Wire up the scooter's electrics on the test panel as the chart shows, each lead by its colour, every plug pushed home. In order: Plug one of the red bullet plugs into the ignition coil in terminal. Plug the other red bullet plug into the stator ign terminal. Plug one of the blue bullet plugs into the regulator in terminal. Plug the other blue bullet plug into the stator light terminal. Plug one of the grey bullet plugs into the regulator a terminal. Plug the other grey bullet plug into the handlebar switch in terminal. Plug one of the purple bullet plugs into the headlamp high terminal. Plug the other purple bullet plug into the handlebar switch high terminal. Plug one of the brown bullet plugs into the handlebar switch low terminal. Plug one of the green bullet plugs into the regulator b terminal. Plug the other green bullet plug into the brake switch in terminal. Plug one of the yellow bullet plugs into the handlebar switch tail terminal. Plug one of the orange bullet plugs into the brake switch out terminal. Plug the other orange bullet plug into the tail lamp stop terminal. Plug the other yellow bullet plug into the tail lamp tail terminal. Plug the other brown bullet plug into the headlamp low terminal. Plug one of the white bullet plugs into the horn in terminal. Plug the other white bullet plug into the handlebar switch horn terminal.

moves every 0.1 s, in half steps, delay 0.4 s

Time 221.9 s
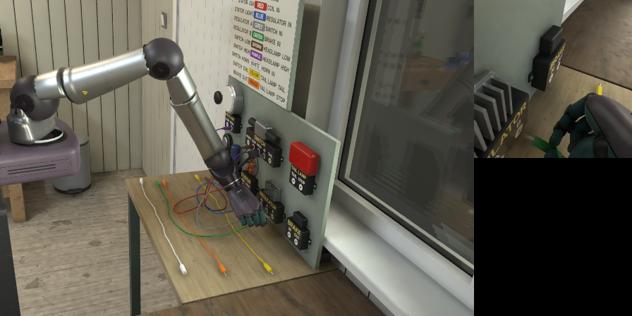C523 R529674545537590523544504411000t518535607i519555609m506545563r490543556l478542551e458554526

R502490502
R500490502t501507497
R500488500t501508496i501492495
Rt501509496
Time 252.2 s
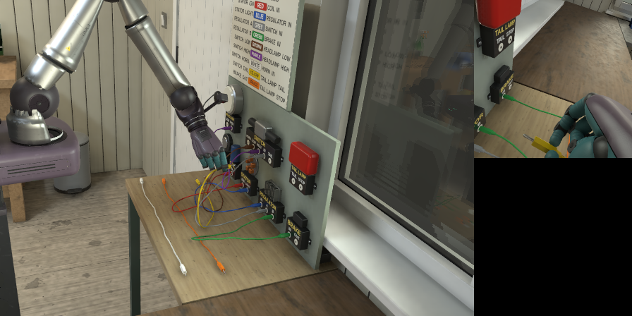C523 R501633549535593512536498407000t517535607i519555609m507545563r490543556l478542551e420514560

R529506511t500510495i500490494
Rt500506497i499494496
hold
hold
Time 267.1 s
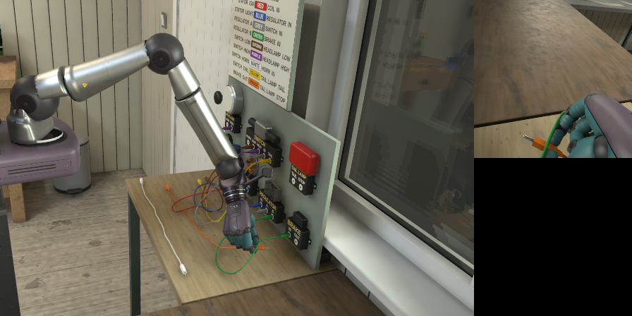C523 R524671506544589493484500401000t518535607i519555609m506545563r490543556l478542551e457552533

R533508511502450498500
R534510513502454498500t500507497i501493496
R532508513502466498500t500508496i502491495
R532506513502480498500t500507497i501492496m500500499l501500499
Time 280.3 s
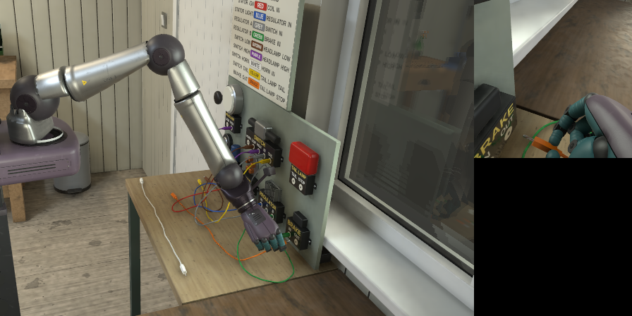C523 R539671511543588518540500408000t516535606i519555610m506545562r490543556l478542550e458552534

R513508507
R515508508
R515504506
R513502505
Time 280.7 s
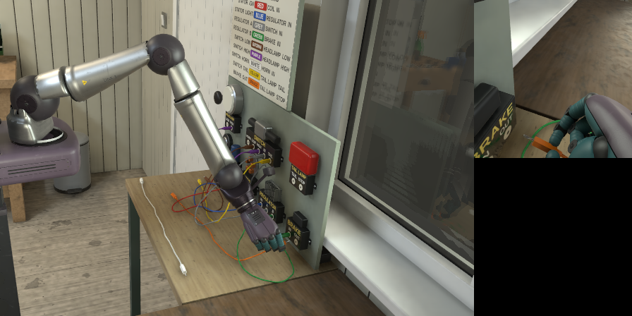C523 R539671511543588518540500408000t516535606i518555610m506545562r490543556l478542550e458552534

R508500503
hold
hold
hold
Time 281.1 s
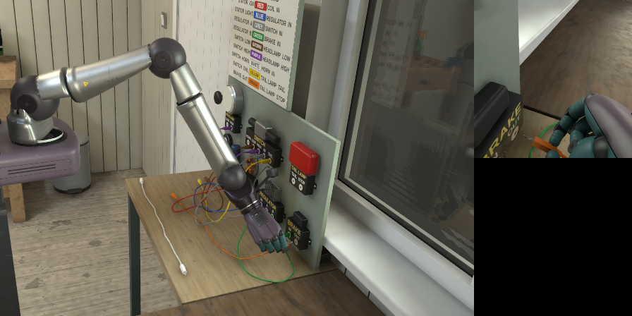C523 R542673512543588518539500408000t516535607i518555610m506545562r490543556l478542550e459555535

hold
R500500502
R502500504
R504500504
R507498505i502492495
R506498503t502509496i502491494
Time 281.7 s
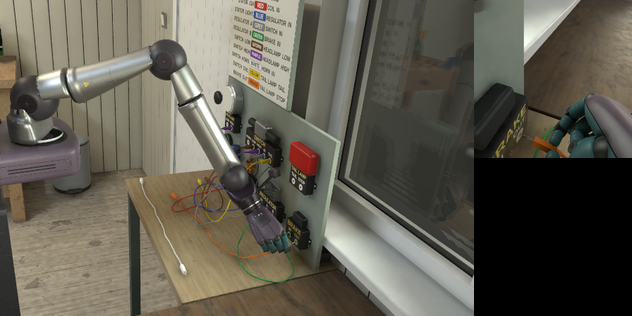C523 R543673513543588518540500408000t516535607i518555610m506545562r490543556l478542550e459556536

Ri502490493
Rt503511495i502489493
Rt504512494i503488492
Rt504513493i503487491
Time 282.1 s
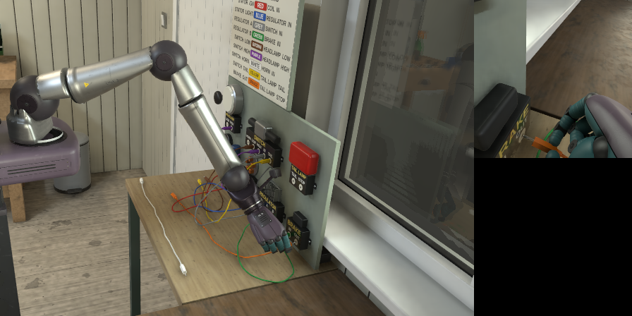C523 R544673513543588518540500408000t516535607i519555610m506545562r490543556l478542550e459556536

hold
hold
R502498502t504512494i503488492
R502498504t503511495
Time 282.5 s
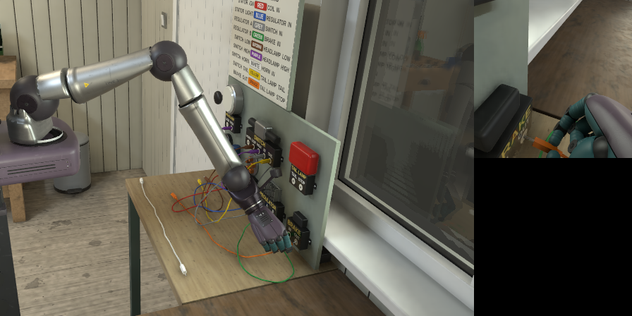C523 R544673513543588518540500408000t515535607i518555610m506545562r490543556l478542550e459557536

R502496504i502489493
R502494504t503510495
R502492504
R503490506i496489492
R503488508t503509496i494490493
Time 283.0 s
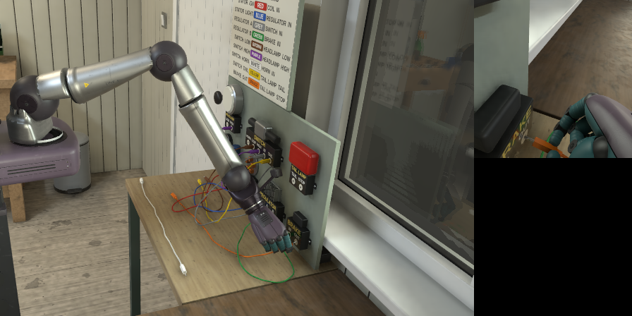C523 R544673513543588518540500408000t515535607i518555610m506545562r490543556l478542550e459557536

R503488510
R503488508
R500492502
hold
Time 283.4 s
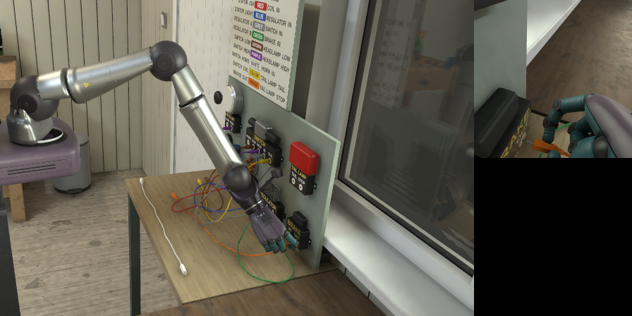C523 R545673512543589518539500408000t515536607i527555611m506545562r490543556l478542550e459556536

R500494502
hold
hold
hold
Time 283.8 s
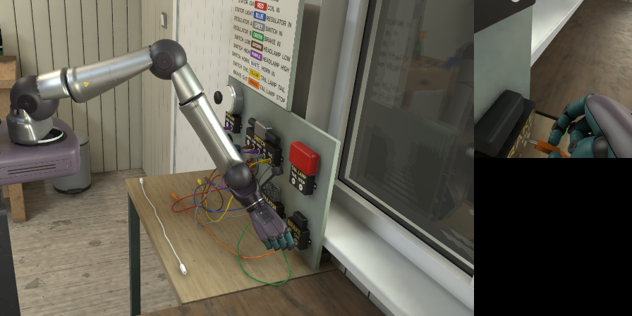C523 R545672514543588518540500408000t513536607i520554610m506545562r490543556l478542550e459556536

R489496495515500504500
R481496490527500511500
R474498485536502514500
R472498487536500516500
R479498492527500511500t504508496i501491494
Rt503507497i500492495
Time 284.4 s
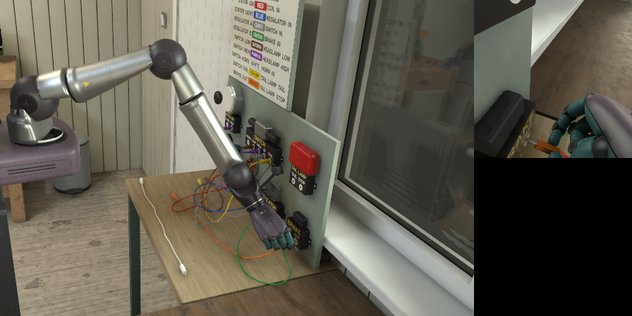C523 R545672514543588519540501408000t513536607i520554610m506545562r490543556l478542550e459555536

Ri500493495
Rt503505497i500494496m500500501r500500501l500500501
Rm500500502r500499502l500500502
Rm500500503
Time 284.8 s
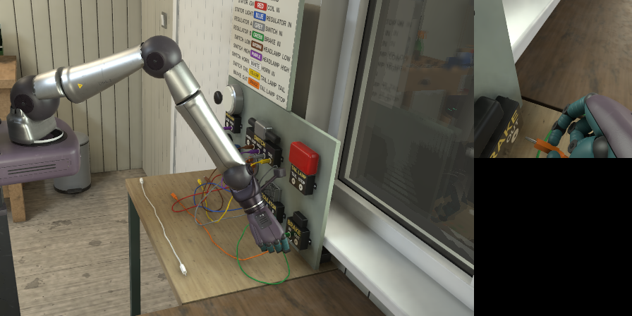C523 R541671512535586537538523410000t515535607i520554610m506545562r490543556l478542550e456552519

Rl501499501
hold
hold
R504504504507494505500
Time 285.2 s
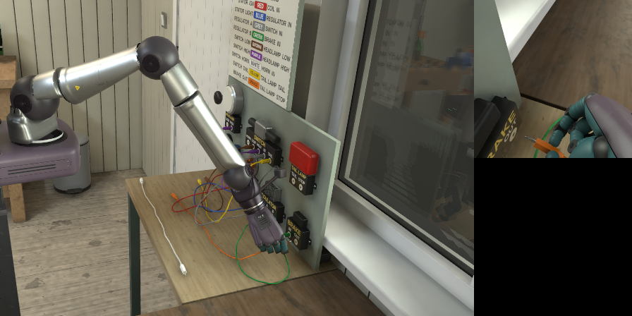C523 R541671512535586538538524411000t516535607i519554609m506545563r490543557l478542551e456552518

R511508507513490513500
R517508506513490513500t500506498m500499501r500500501l500500501
R517502504t500507497
R511498507t500506498m500500499
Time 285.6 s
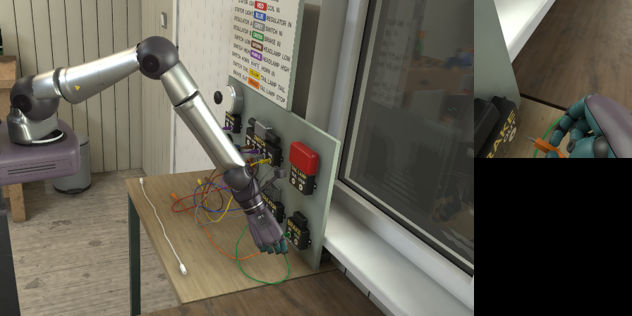C523 R540671512535586538538524411000t516535607i519554609m506545565r490542558l479541552e456552518

R505498506m500501500
hold
Rm500500501
Rt502506498
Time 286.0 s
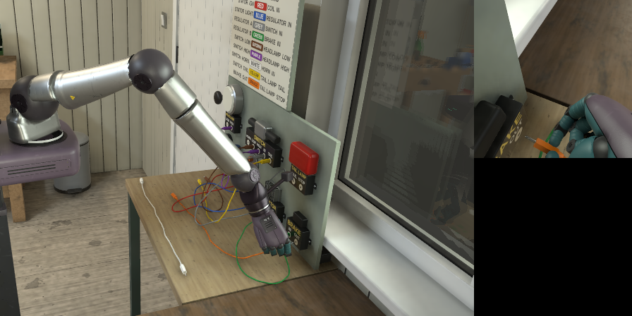C523 R543673513527585545541532414000t516535607i519554609m506544566r490542558l478541553e454557505

hold
hold
R498498498
R500498498
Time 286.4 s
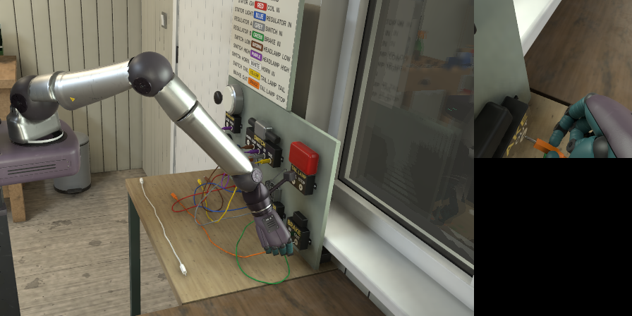C523 R543673514527585545541532415000t516535607i519554609m507545566r490542559l478541553e454558504

R502498500
R504498504
R506498503
R504498504
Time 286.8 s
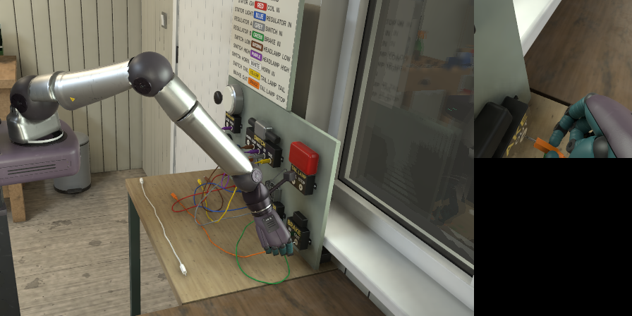C523 R543673514527585545541532415000t516535607i519554609m507544566r490542559l478541553e454558504

hold
R500498502t502506497
Rt502507497i501493496m500500499r500500499l500500499
Rt502508496m500500498l500501499
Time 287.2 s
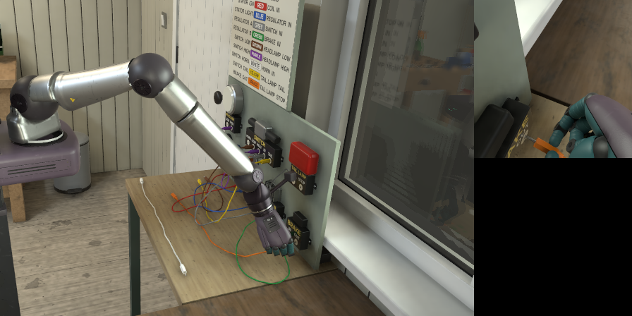C523 R544673514527585545541532415000t516535607i519554609m507544566r490542559l478541553e454559504

Ri502492495r500501498l500501498
Rt502509495i502491494m500501498
R500496502t503510495
R500494502
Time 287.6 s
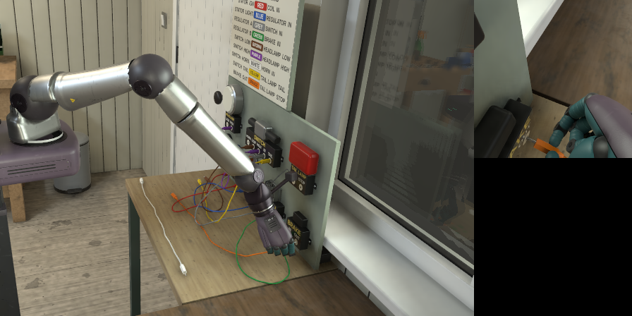C523 R545673514527585545541532415000t516535607i519554609m507544566r490542558l478541553e455559504

R500494502502502498500r499500499
R500492500
R500492500502504498500
R500490500502504496500
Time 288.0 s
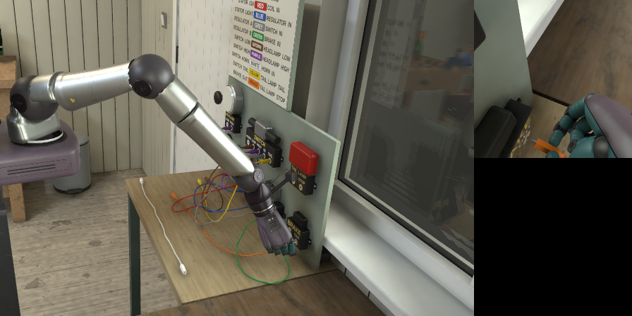C523 R545673514527585545541532415000t516535607i519555609m507545563r490543557l478542551e455559504

R500490500504506496500
R500490500503506494500
R500492500505506493500
R500494500505506493500
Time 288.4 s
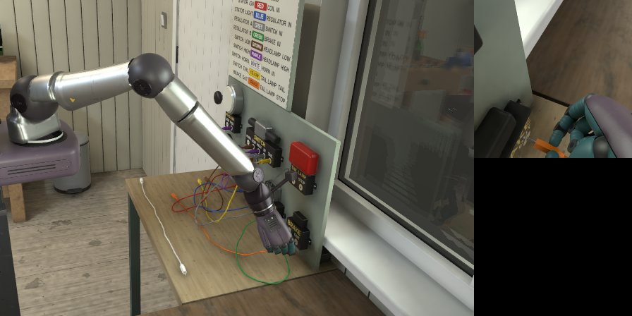C523 R545672514528584546540533415000t516535607i519554609m507545563r489543556l478542551e454559504

hold
hold
hold
hold
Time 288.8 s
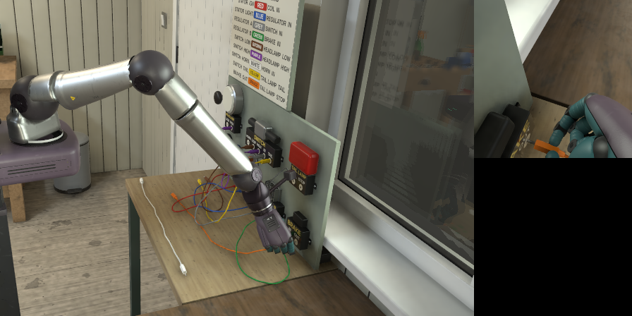C523 R545672514532582547539533414000t516535607i518555609m507545563r489543556l478542551e454557505

R500494502t503515491i503485490m500499501r500500501
R500492504t504522486i505480485l501500501
R505492506t504524485i505478483l501500500
R507492507m500500499r500500499
R509492507500500498500t505523484l500500499
R509492509m500501499r500501499
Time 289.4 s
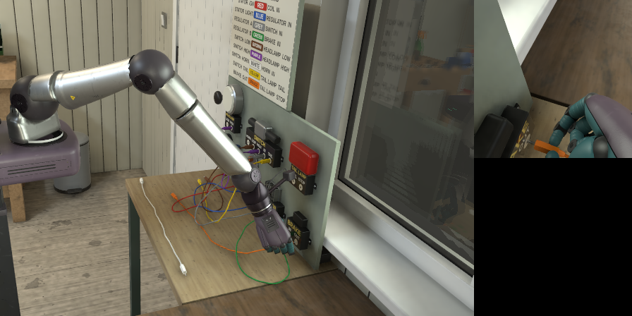C523 R545672514534582547538534414000t516535607i519555609m507545563r489543556l478542551e454557505

R509494511
R511492513
R514492515
R516492516
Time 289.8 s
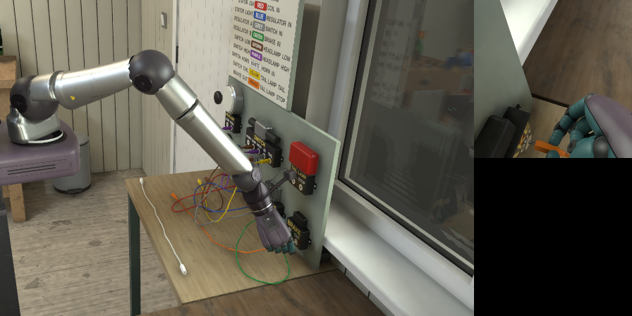C523 R546671514534582547537534414000t515536608i518555610m507544563r490542556l478542551e455557505

R518492516
R520492516
hold
R511492513
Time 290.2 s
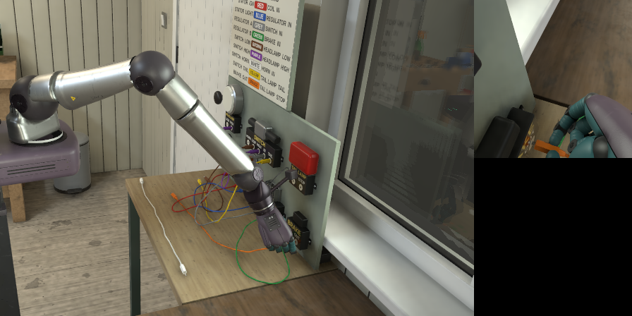C523 R546671515534582546537534413000t515536608i518555610m507545563r490543556l478542551e455558506

hold
hold
R503496506t506519487i505480485
R496498498500500500500t504514492i503486491
